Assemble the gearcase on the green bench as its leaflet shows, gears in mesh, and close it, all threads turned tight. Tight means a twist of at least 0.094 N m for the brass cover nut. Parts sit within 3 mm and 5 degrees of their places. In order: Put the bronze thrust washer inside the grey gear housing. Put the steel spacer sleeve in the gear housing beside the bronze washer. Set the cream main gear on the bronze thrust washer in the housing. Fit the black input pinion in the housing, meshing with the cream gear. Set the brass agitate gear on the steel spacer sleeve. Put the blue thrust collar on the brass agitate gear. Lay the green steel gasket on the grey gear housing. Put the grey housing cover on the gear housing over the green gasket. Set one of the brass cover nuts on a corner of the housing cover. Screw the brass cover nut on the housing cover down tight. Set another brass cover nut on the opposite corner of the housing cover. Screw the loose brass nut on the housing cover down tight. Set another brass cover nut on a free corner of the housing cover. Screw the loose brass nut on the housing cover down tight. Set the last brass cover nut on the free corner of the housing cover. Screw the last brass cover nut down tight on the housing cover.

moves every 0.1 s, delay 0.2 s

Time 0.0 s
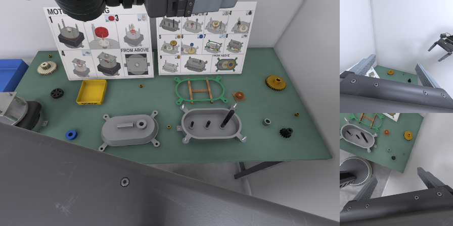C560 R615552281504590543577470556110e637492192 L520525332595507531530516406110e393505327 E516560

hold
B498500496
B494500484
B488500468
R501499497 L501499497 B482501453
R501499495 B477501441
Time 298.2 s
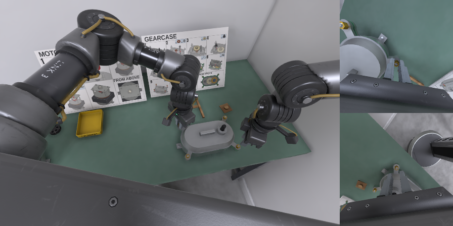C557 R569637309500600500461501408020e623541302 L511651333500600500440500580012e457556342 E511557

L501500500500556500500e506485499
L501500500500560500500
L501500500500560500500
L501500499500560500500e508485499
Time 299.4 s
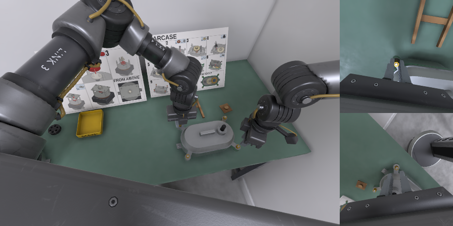C557 R569637308500600500461501408020e623541302 L511651333500600500600500503012e465542341 E511557

L500500499499560500500e500500500
L500500499500560500500
L500500499500560500500e497504501
L500500499500560500500
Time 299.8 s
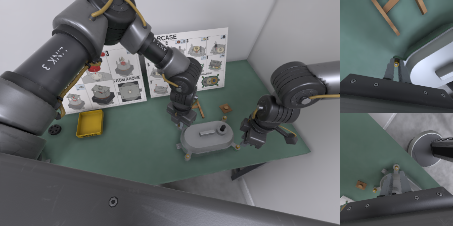C557 R569637308500600500461501408020e623542302 L511651333500600500572500430012e466540340 E511557

L500500499499559500500e498502501
L500500499499559500500e501499500
L500500499500560500500e498502501
L500500500500560500500
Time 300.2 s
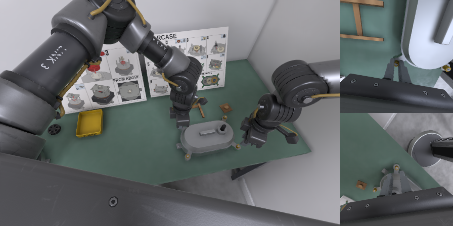C557 R569637308500600500461501408020e623541302 L511651333500600500499500400012e466539340 E511557

L500500500499560500500e497502501
L500500500500560500500
L500500500500559500500
L500500500500556500500
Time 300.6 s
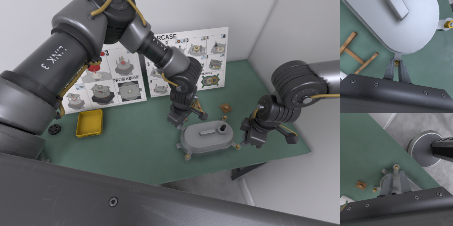C557 R569636308500600500461501408020e623541302 L511651333500600500427500431012e466539340 E511557

L500500500500537500500
L500500500500516500500
hold
hold
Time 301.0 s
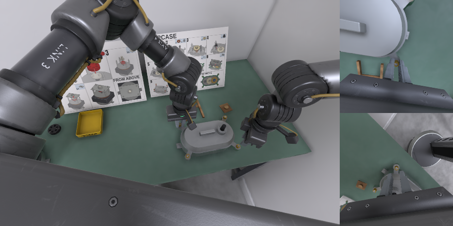C557 R569636309500600500461501408020e623541302 L510651333500600500401500487012e468536339 E511557

L500500500500500500510
L500500500500500500507
hold
hold
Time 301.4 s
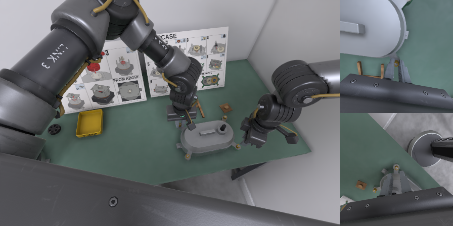C557 R569636308500600500461501408020e623541302 L511651333500600500401500488012e468536339 E511557

L500500500500496500500
L500500500500479500500
L500500500500459500500
L500500500500447500500
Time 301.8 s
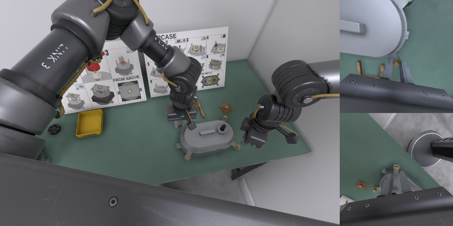C557 R569636308500600500461501408020e623541302 L511651333500600500401500484019e468536339 E511557

L499500500500444500500
L500500500500444500500
L500500500500444500500
L500500500500444500500
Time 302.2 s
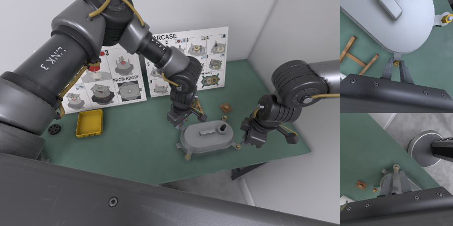C557 R569636308500600500461501408020e623541302 L511651333500600500435500424019e465541340 E511557

L500500499500444500500
L500500500500443500500
L500500500500444500500
L500500500500443500500
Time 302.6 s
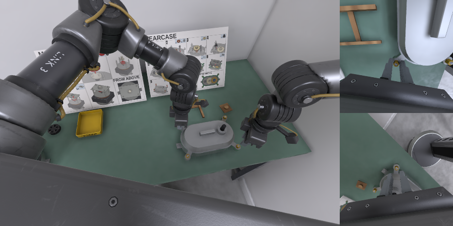C557 R569636308500600500461501408020e623541302 L511651333500600500505500400019e461546342 E511557

L500500500500443500500
L500500500500443501500e498510500
L500500499500444501500
L500500499500444500500
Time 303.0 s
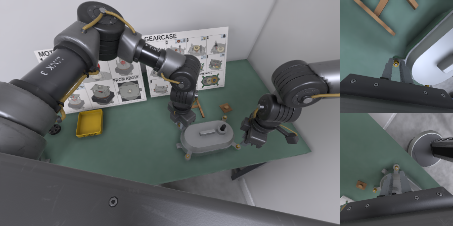C557 R569636308500600500461501408020e623541302 L511651333500600500573500431019e458552342 E511557

L500501499500444500500
L499500500500443500500e500503500
L499500500500443501500
L500499501501443500500e501499500
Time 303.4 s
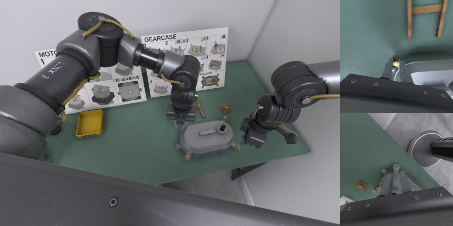C557 R569637308500600500461501408020e623542302 L511651332500600499600500500019e456557342 E511557

L500500500500444500500e502499500
L500500500500444500500
L500500500500448500500e500500500
L499500500500465500500
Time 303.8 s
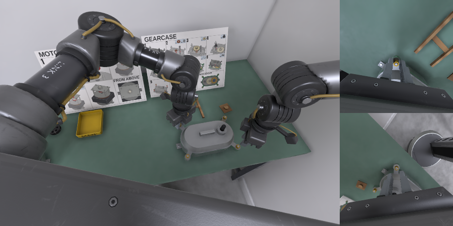C557 R569637308500600500461501408020e623541302 L511651333500600500566500576019e456557342 E511557

L500499500500485500500
hold
hold
L500500500500500500500
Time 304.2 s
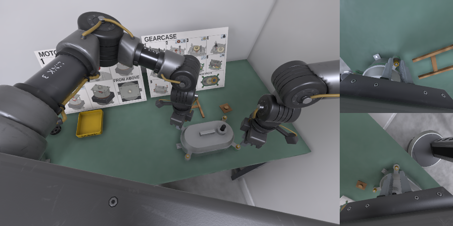C557 R569637308500600500461501408020e623541302 L511651333500600500539500592019e456557342 E511557

hold
L500500500500500500481
hold
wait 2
L500500500500511500500
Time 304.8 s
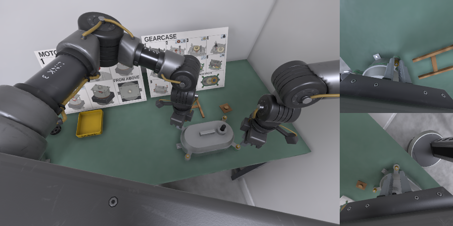C557 R569637308500600500461501408020e623541302 L511651333500600500539500592012e457557342 E511557

L500500500500532500500e503491500
L500500500500549500500
L500500500500555500500
L500500500500555500500
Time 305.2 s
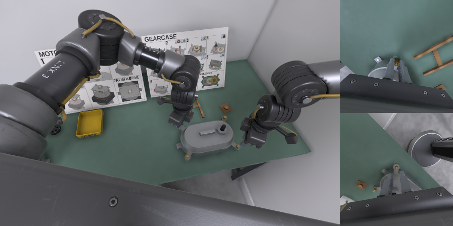C557 R569637309500600500461501408020e623541302 L511651333500600500562500579012e457556342 E511557

L500500500500556500500e508485499
L500500500500557500500
L500500500500557500500
L500500500500556500500
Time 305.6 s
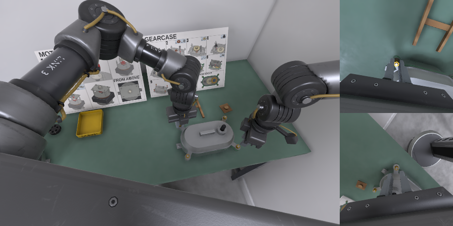C557 R569637308500600500461501408020e623541302 L511651333500600500599500515012e459551342 E511557

L500500500500556500500
L500500500500556500500e509487497
L501500500500557500500
L501500500500557500500
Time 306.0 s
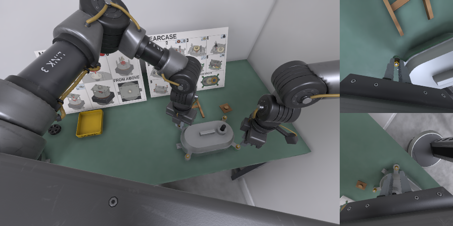C557 R569637308500600500461501408020e623541302 L511651333500600500582500443012e462546342 E511557

L501500500500557500500e510486496
L501500500500556499500e504492498
L501500500500556499500
L501500500500557500500e498502501
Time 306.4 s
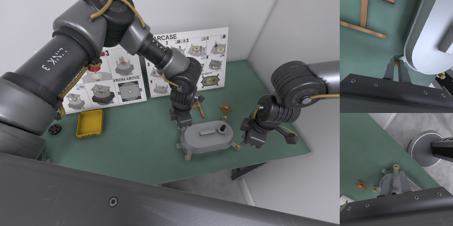C557 R569637308500600500461501408020e623542302 L511651333500600500511500401012e466540340 E511557

L501500499500557500500
L501500499499556500500e498502501
L501500499499556500500e500501500
L501500499499557500500
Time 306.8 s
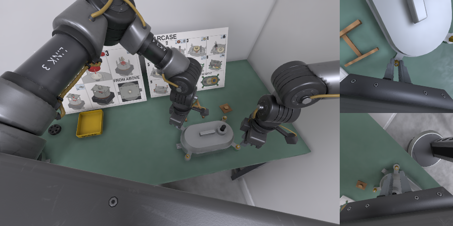C557 R569637308500600500461501408020e623542302 L511651333500600500439500421012e466540340 E511557

L501500499500556500500
L501500499500545500500
L500500499500525500500
hold
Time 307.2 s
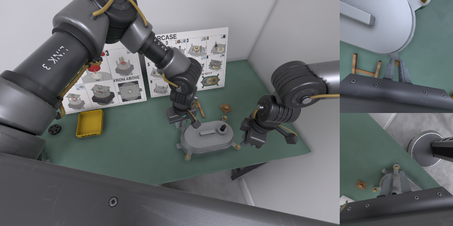C557 R569637308501600500461501408020e623542302 L511651333500600501403500474012e467539339 E511557

hold
hold
L500500499499500500510
L500500499499500500507
hold
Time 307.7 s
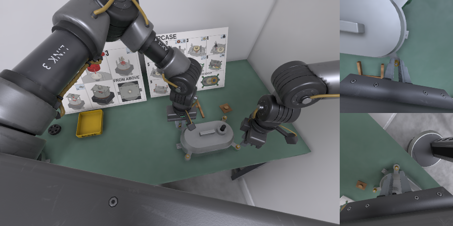C557 R569637308500600500461501408020e623541302 L511651333500600501401500488012e468537339 E511557

hold
L500500500
hold
L500500500500488500500
L500500500500468500500
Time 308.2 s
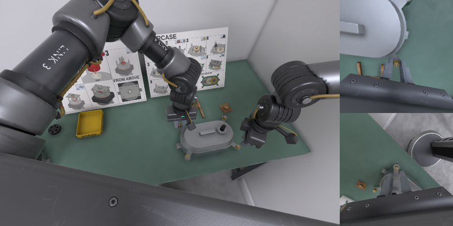C557 R569637308500600500461501408020e623542302 L511651333500600500401500488019e468537339 E511557

L500500500500452500500
L499500500501445500500
L499500500501444500500
L500500500500443500500
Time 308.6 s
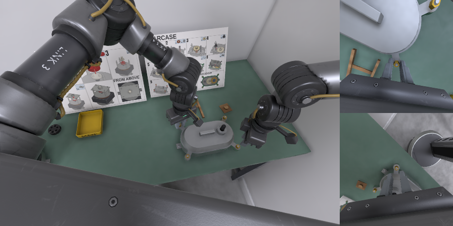C557 R569637308500600500461501408020e623542302 L511651333500600500416500446019e466540340 E511557

L500500500500443500500e492512503
L500500500500443500500
L500500500500443500500
L500500500500444500500
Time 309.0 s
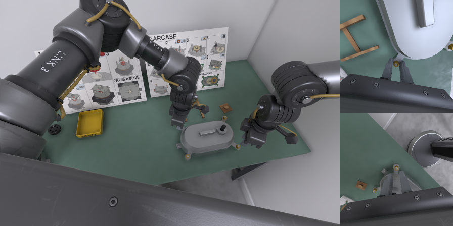C557 R569637308500600500461501408020e623541302 L511651333500600500486500401019e462546342 E511557

L500500500500444500500
L500500500500444500500e495511501
L500500500500443500500
L500500499500444501500
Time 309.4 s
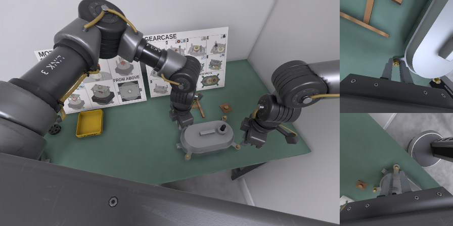C557 R569636308500600500461501408020e623541302 L511651333500600500550500413019e459550342 E511557

L500500499500444501500
L500500500500444500500
L500500500500444500500e498506500
L499500500500444500500e501500500
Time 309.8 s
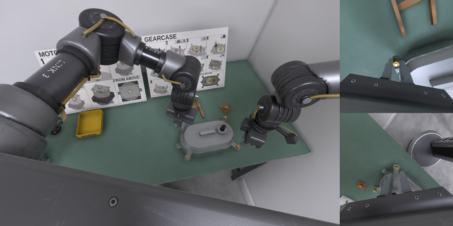C557 R569637308500600500461501408020e623541302 L511651333500600500596500472019e458555342 E511557

L500500500500444500500
L500500500500444500500e501499500
L500500500500444500500e501498500
L500499500500443500500
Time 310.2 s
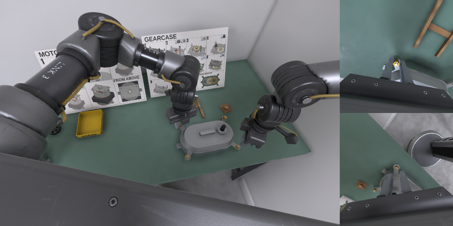C557 R569637308500600500461501408020e623541302 L511652333500600500589500546019e456557342 E511557

L500500499500454500500e500501500
L499500500500475500500
hold
hold
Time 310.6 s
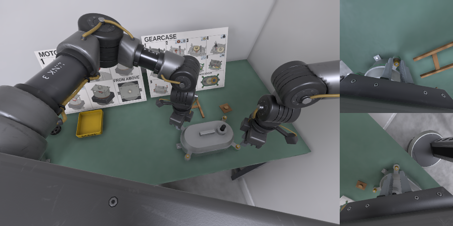C557 R569637308500600500461501408020e623541302 L511651332500600500541500591019e456558342 E511557

hold
L500500500500500500481
hold
hold
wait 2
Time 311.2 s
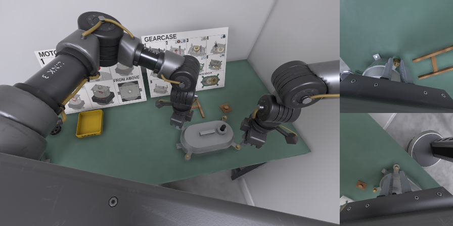C557 R569637308500600500461501408020e623541302 L511651333500600500538500592012e456557342 E511557

hold
L500500500500512500500
L500500500500532500500
L500500500500548500500
L500500500500555500500e508486500
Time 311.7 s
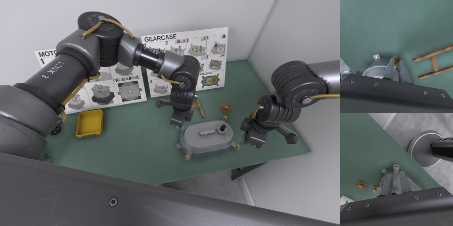C557 R569637308500600500461501408020e623541302 L511651333500600500543500590012e457557342 E511557

L500500500500556500500
L500500500500557500500
L500500500500557500500
L500500500500556500500
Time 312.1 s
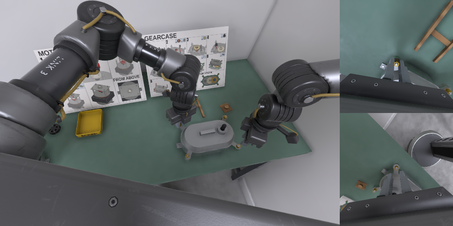C557 R569635308501600500461501408020e623540302 L511650333500600500590500543012e459551342 E511557

L500500500500556500500e508486498
L500500500500556500500
L500500500500557500500
L500500500500556500500e511486496
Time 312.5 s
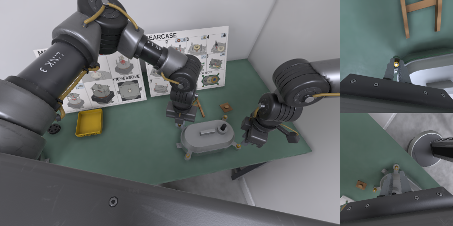C557 R569636308500600500461501408020e623540302 L511650333500600500595500469012e461547342 E511557

L500500500500556500500
L501500500500557500500
L501500500500557500500e505494498
L501500500500557500500
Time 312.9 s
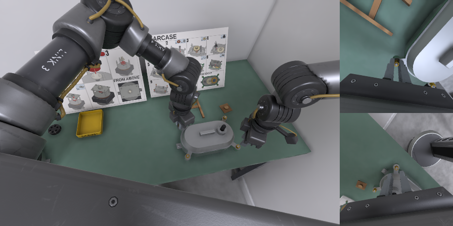C557 R569637309500600500461501408020e623542302 L511652333500600500547500412012e465542341 E511557

L501500500500556499500e497501501
L501500499500556499500e497501501
L501500499500556500500e498501501
L501500499500556500500e501500500
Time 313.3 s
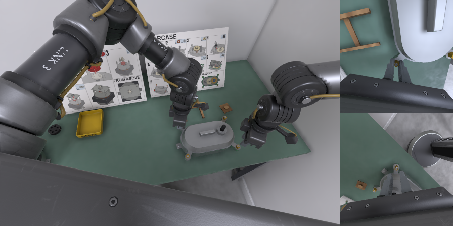C557 R569637308500600500461501408020e623541302 L511652333500600500472500404012e466540340 E511557

L501500499500556500500
L501499499500556500500
L500499499500546500500
L500499499499525500500
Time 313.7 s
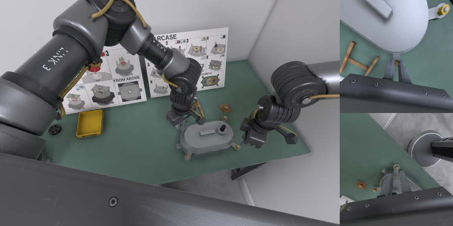C557 R569637308500600500461501408020e623542302 L511652333500600500414500448012e467540340 E511557

hold
hold
hold
L500499499500500500510
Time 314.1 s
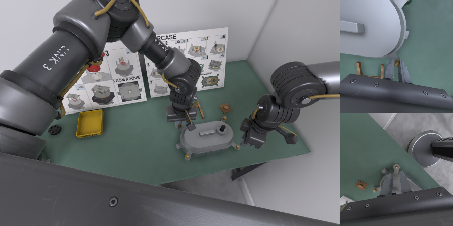C557 R569637308500600500461501408020e623542302 L510652333500600500401500488012e468538339 E511557

L500499499500500500507
hold
L500500500
L500500501500488500500
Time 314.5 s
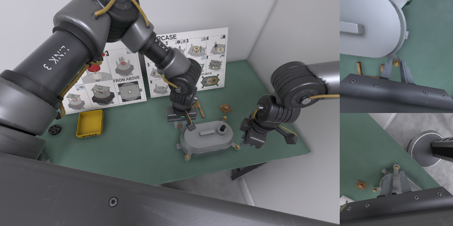C557 R569637308500600500461501408020e623542302 L511652332500600500401500488022e468538339 E511557

L500500501500468500500
L500500500500452500500
L499500500500444500500
L499500500500443500500
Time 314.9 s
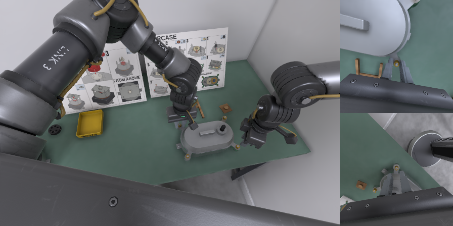C557 R569637308500600500461501408020e623542302 L511652333500600500404500471019e467539339 E511557

L499500500500443500500
L500500500500444500500
Re499500500 L500500500500444500500e495511502
L500500500500444501500
